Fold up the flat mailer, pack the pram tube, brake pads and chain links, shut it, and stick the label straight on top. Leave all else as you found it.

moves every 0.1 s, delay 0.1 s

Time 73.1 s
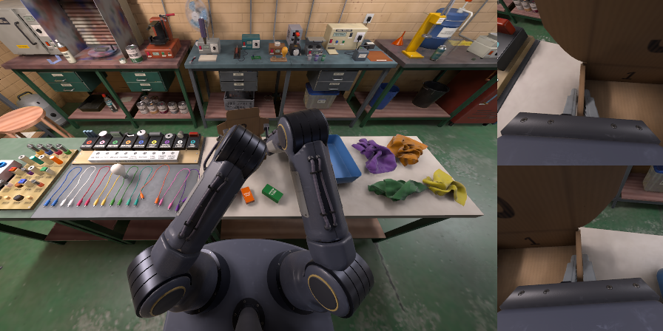C554 R518676407489573567598496521009e530571321 L474676398484574566598504519011e496575310 E500554

hold
R499508499503500500510 L497512497504499503505
R498504499503500500507 L498504497
R499502498500501499500 L499501496502498501500
R499500495496501499500 L500499494498498500500
R500496492492501499500 L501496491494499498500
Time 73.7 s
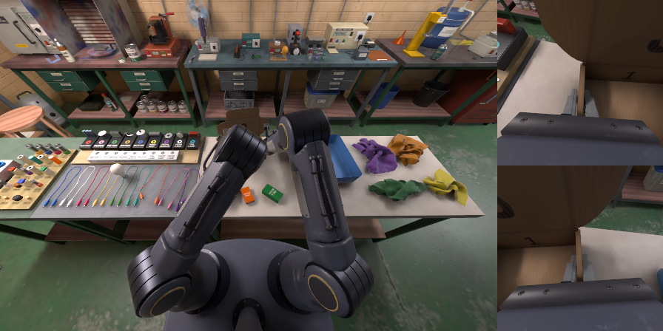C554 R518676406489575565598496521015e532570319 L474676397483575564598504520016e496573307 E500554

R501492490489500499500 L502492490490499497500
R502489490487500499500 L502490489488499496500
R502491490487500499500 L502490489488500496500
R501493492489501499500 L501493491490500496500
R500494494492501499500 L501495493492500497500
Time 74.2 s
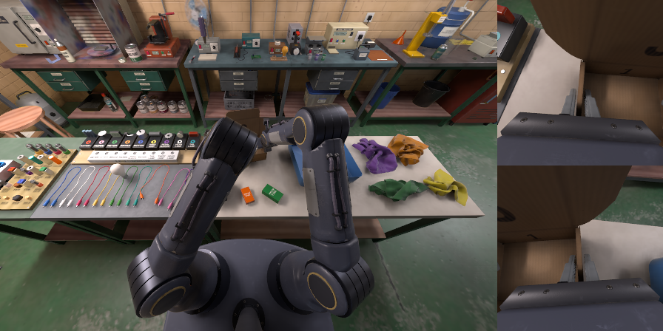C554 R519672401491587549598499521016e540566318 L475672391488586549598502520016e489566307 E500554

R500497496495500499500
L500499498
hold
hold
hold
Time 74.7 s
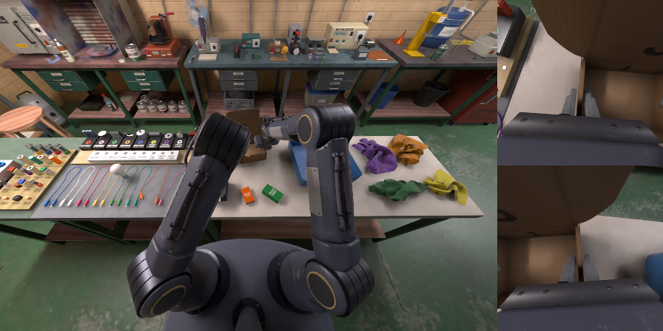C554 R519671400492590543598499521016e541566318 L475671390489589544598502520016e488566307 E500554

hold
R500500499
hold
R500500499
R500500499
L500500499
hold
R500500499500500500490 L500500499500500500491
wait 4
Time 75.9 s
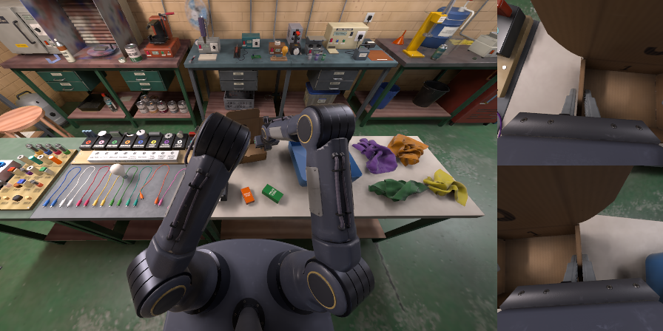C554 R519672400492590543598499521008e541566318 L475671390489589544598502520008e488566307 E500554

hold
hold
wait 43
R501499496500501500500 L500499498499501500500
R502498490500503501500 L501498495499502499500
R503497482500505501500 L501498490499504499500
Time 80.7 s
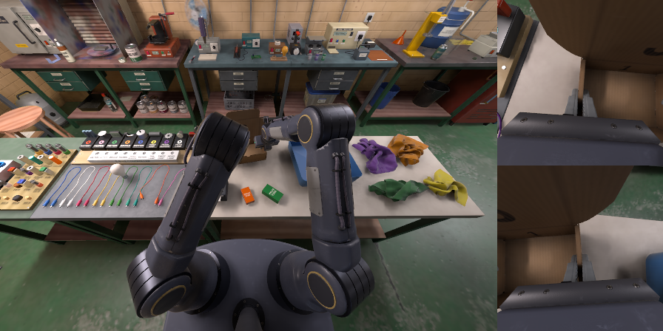C554 R519671398492590543598500519008e541565317 L475671390491589544598501519008e486565307 E500554

R504497474501506500500 L502499484499506499500
R504498470501506500500 L502499480499506500500
R503498468500506500500 L502500478499506500500
R504498471500506500500 L503500480499505500500
R502499477500504500500 L502500484500504500500
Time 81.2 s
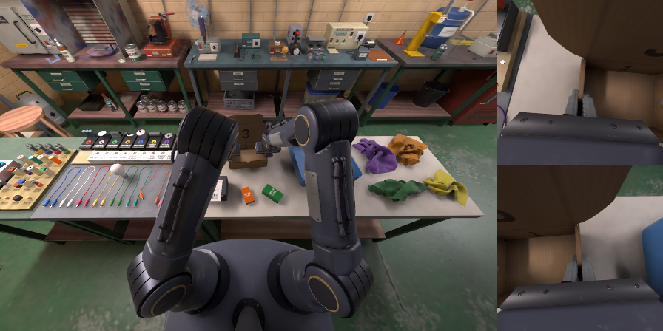C554 R521671384497590544600500508008e535558309 L477671381496590544600500508008e481559304 E500554

R502499485501503500514 L501500489500503500514
R501499493
hold
hold
hold
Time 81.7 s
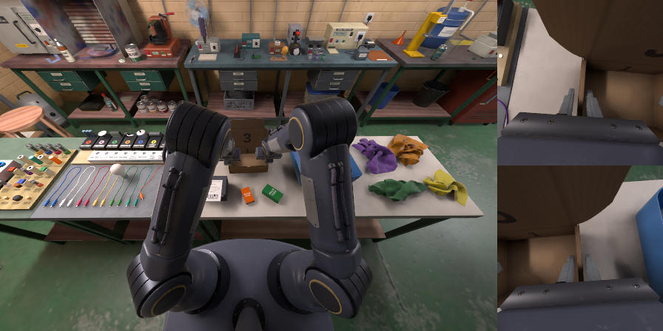C554 R522671381498590544600500505022e532557307 L477671378498590544600500505022e480557303 E500554

hold
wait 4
L500498499
hold
hold
hold
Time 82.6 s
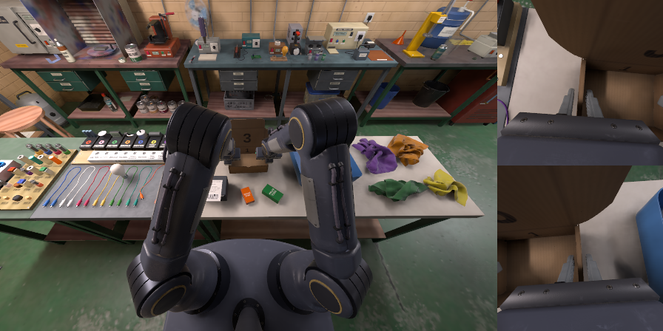C554 R522671381498590544600500505022e533557307 L477671378498590544600500505022e480557302 E500554

R500488499500501502503 L500489501501501499503
R500478498501502506538 L501478502502501495500
R500472497506502516500 L501472501506500486500
R500473492508500522500 L499474499510501479475
R503477475502491513500 L494476497509509484500
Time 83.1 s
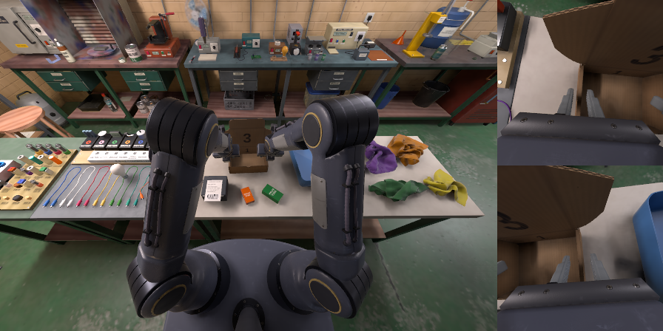C554 R522662379482585550598518504059e549551303 L477662379513586550599483504025e461550301 E500554

R503483454494479498500 L489479496505519494500
R503491439489471488500 L486483494502526503500
R505496434486468484500 L483486494501529508500
R506503436485468482500 L483489494500531510500
R506509443486469482500 L482491497500531510500
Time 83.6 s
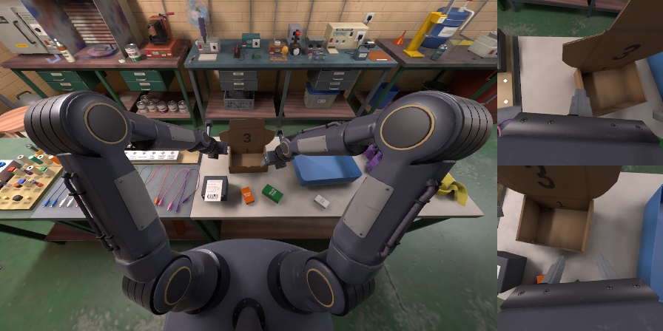C554 R524657355478594528591509540060e564545291 L471654377530584546593485467000e433549298 E500554

R506515451487470483500 L481492500500531510500
R506518461487472484500 L482493502500531510500
R505517472490478487500 L482495505500531510500
R503512482493485491500 L482496508500531510500
R502507489496492495500 L482496509500531511500
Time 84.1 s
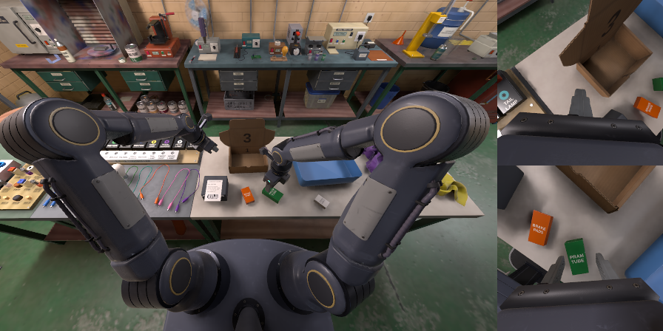C554 R527664335497600503565500576060e560546295 L462651378535590528563499423000e423554300 E500554

L481496510500531511500
L481497509500529510500
L483497509500527509500
L486497507500523508500
L490497505500517506500
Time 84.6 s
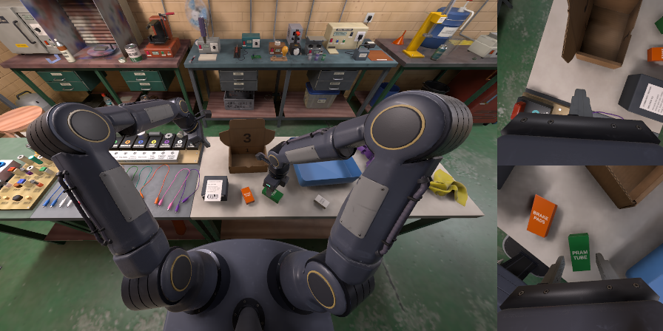C554 R527666333500600500561500579060e560547295 L452649383528595511516506401000e422561307 E500554

L494498502500509503500
hold
hold
hold
hold
hold
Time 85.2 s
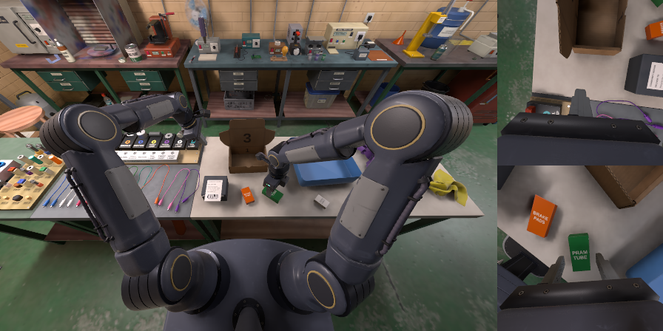C554 R527666333500600500561500579060e560547295 L450649384525596507504507400000e422562308 E500554

L501499499
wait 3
R501507499
R501515499500499500500
R501521499
R500521499
R500520499
